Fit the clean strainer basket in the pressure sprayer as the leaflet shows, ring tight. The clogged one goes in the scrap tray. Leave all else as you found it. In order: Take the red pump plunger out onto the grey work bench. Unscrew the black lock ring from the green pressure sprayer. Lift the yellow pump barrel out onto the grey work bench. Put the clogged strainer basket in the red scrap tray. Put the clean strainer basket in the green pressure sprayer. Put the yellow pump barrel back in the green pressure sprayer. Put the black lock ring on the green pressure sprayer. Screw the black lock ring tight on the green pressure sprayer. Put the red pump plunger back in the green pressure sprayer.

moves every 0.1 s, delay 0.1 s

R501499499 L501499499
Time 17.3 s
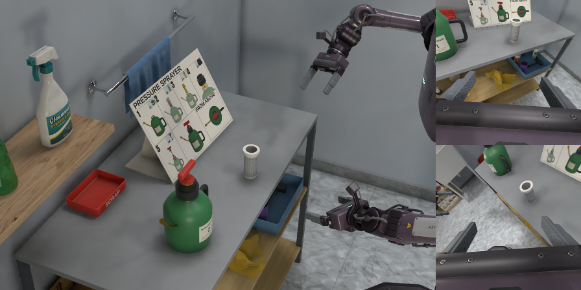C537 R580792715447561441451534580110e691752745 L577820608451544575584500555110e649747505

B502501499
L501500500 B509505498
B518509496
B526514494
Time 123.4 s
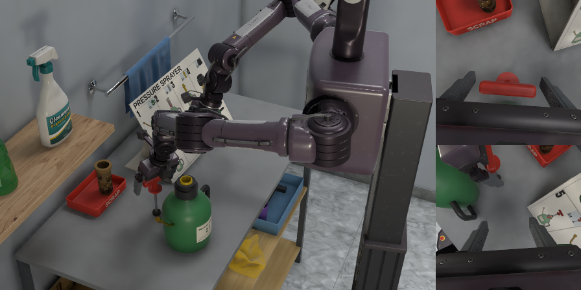C537 R485813670466592479448500585070e561717727 L455832645479594525577500563110e491726566

L501499498500500500460
L501499498500500500460
L501499499501500500460
L501497499501500500490
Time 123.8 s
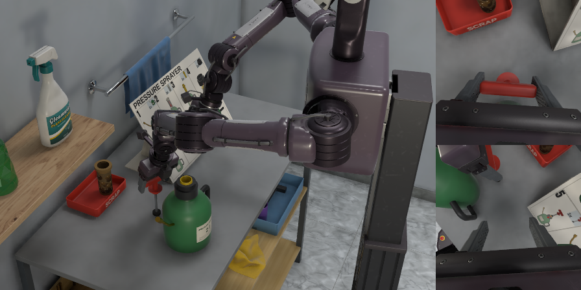C537 R485813670466592479448500585070e561717727 L455832645479595525577500563079e491726566

L501489499500500500490
L501479499500499501490
L504464498500497500500
L508453498500494500500
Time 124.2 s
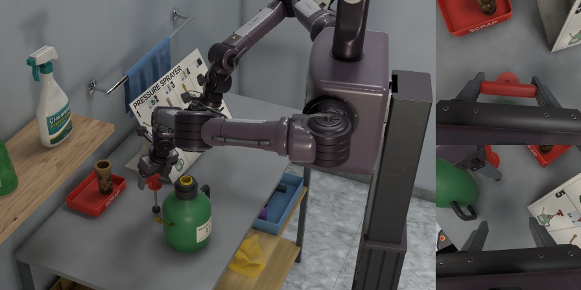C537 R485813670466592479448500585070e561717727 L455825645479594525576500564079e490721563

L511447497499493500500
L514446496499492499500
L517447495500492499500
L519448493500492500500
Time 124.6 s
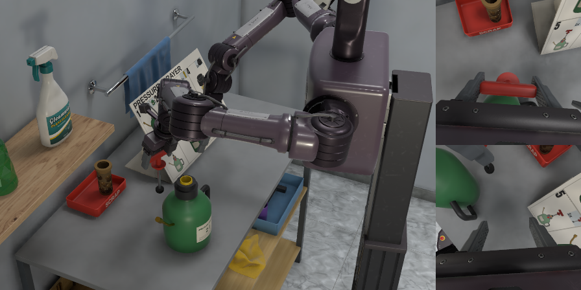C537 R485813670466592479448500585070e561717727 L460802644476594523569500573079e490708558

L520448488499491500500
L520450483499491499500
L521453478500491499500e505472482
L521456472500492500500e510462480
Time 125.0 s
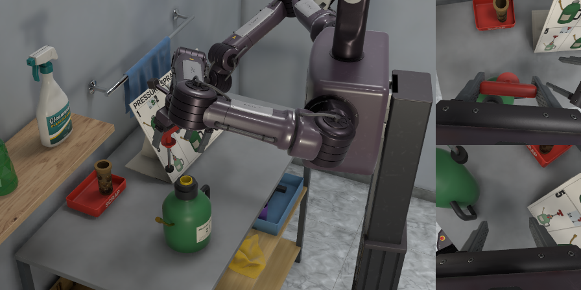C537 R485813670466592479448500585070e561717727 L469780638474595519559500581079e491696551

L520463467500492500500e515458477
L519472464500493500500e516465474
L515488467500494500500e512478477
L511504473499495500500e505492484
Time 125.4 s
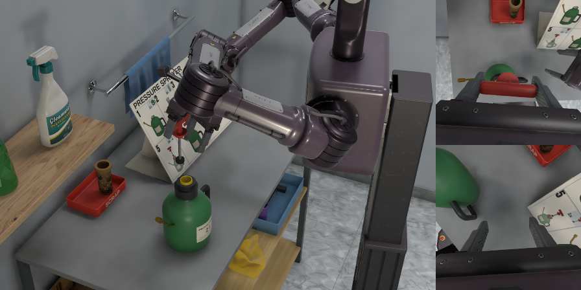C537 R485813670466592479447500585070e561717727 L477766624471594517550500587079e497681540

L506516484499497499500e499504494
L502520493500498499500
L501513498
hold
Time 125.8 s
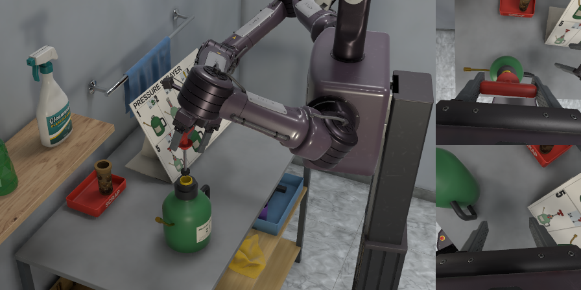C537 R485813670466592479448500585070e561718727 L479773619471595515545500589079e497683538

hold
hold
hold
hold
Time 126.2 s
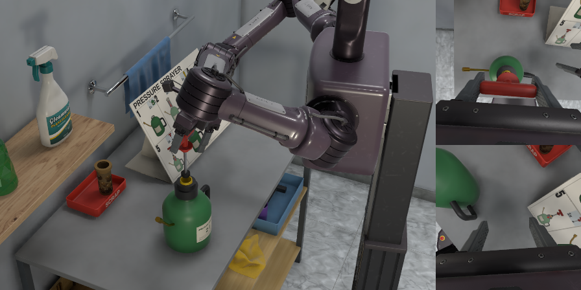C537 R485813670466592479448500585070e561717727 L479773619471594515545500589079e497683538

L500500498
hold
hold
hold
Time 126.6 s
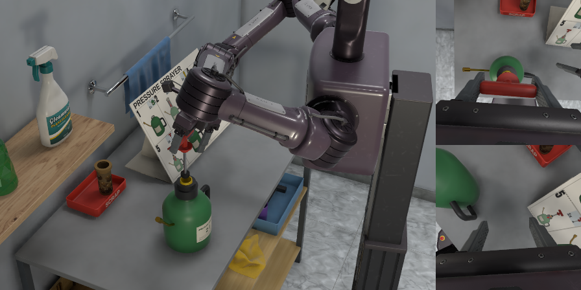C537 R485813670466592479447500585070e561717727 L479773619471594515545500589079e497684538

L501504499
L502509499
L502512498
L501512498
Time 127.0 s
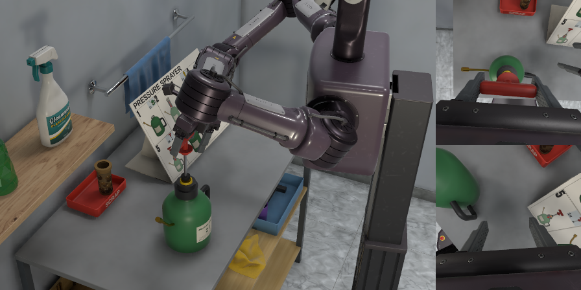C537 R485813670466592479448500585070e561717727 L479777618471594515545500589079e496685539

L501515499
L501521498
L501529499500500501500
L500536499
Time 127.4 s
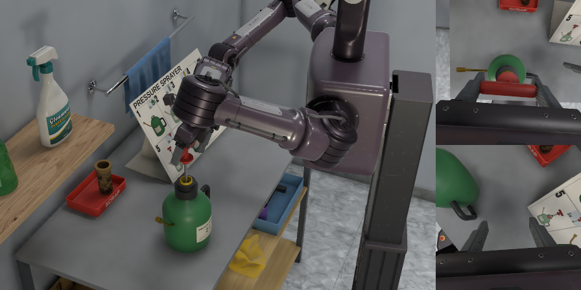C537 R485813670466592479448500585070e561717727 L479786619471594515545500589079e493691541

L500535498e493517509
L500529498
L501521498
L501514498
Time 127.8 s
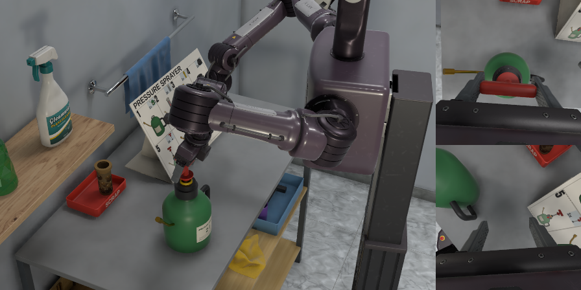C537 R485813670466592479448500585070e561717727 L479800619471594515545500589079e491697544

hold
L501501498
hold
hold
L501500499500500500525
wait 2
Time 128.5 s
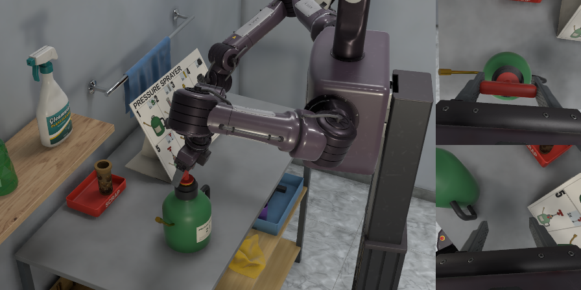C537 R485813670466592479448500585070e561717727 L479801619471594515545500589079e490698544

hold
hold
hold
L503494498
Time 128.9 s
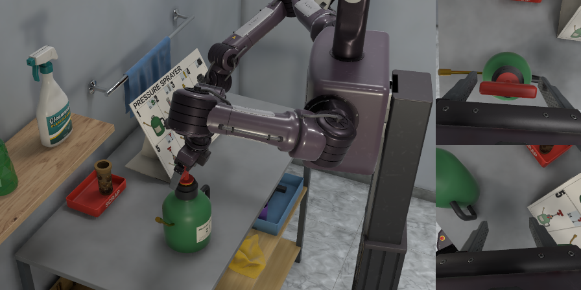C537 R485813670466592479448500585070e561717727 L479802619471594515545500589104e490699544

L505485496
L508474494
L511465493
L512464489
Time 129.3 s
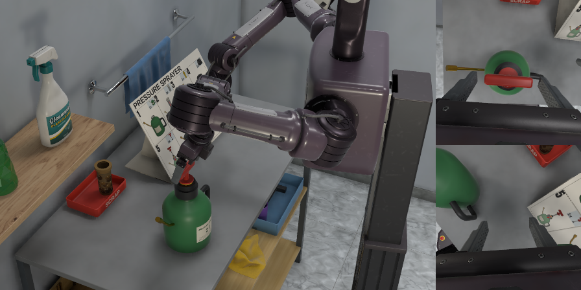C537 R485813670466592479448500585070e561717727 L482791617470594515546500589104e492693540

L509470484
L505477482e509486482
L503483483
L502489488
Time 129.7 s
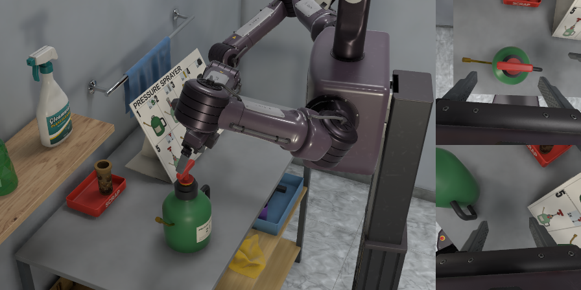C537 R485813670466592479448500585070e561717727 L485780610470594515545500589104e496686532

hold
L501499498
hold
hold
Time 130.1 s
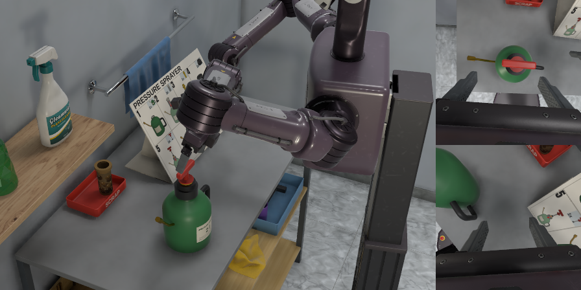C537 R485813670466592479448500585070e561717727 L485779609471594515545500589104e497686530

hold
hold
hold
hold
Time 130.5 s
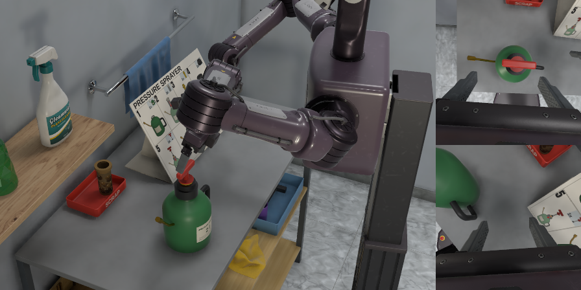C537 R485813670466592479448500585070e561717727 L485779609471594515545500589104e497686530

hold
hold
hold
hold
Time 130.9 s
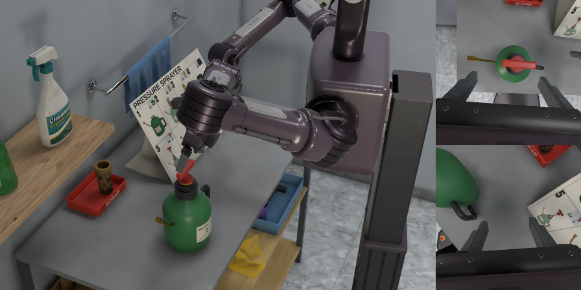C537 R485813670466592479448500585070e561717727 L485779609471594515545500589104e497686530

done
